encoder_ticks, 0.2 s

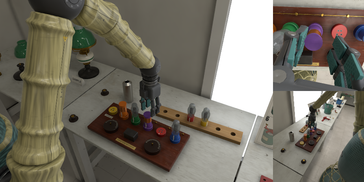R joints 156 0 -7 117 4 -40 10, 639 -280 155, 0 0 -100, -33 -94 0, 50. Torso joints 486. Camera -33 -620 852, 67 41 -62, 48 -87 -5
3826,2052,1971,3381,2093,1598,2162,50,486

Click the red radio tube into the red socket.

3807,2080,1950,3329,2068,1567,2130,50,486
